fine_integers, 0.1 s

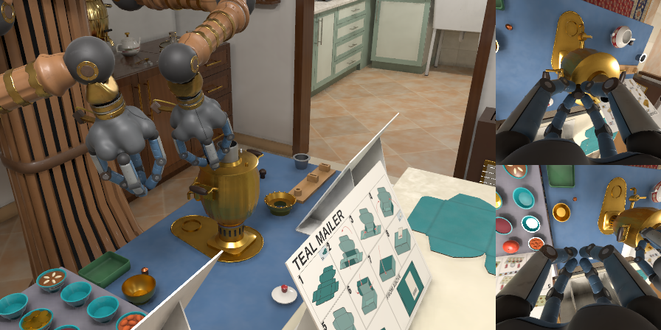R 642 -316 1040, 0 26 -97, 72 67 18, 13, tips 0 -16 179, 17 0 179, 0 17 179, -16 0 179. L 642 -82 1003, -6 37 -93, -78 56 28, 20, tips 0 20 178, 20 0 178, 0 -20 178, -20 0 178. Base. Camera 1306 -900 1504, -50 74 -45, 83 55 -2
64213,-31593,103990,-11697,-27787,-3692,1318,0,-1619,17926,1659,-42,17896,25,1659,17912,-1627,-1,17925,64171,-8191,100332,-13123,26717,5595,2037,0,1957,17823,1997,-12,17812,18,-2040,17823,-2002,13,17831,0,0,0

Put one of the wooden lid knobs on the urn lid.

64188,-31630,104002,-11702,-27789,-3688,1307,0,-1641,17953,1651,-42,17898,25,1646,17912,-1601,-2,17933,64222,-7910,100107,-13366,27326,4346,537,0,828,17219,420,-31,16889,8,-335,16932,-289,7,16928,-13,-5,-2
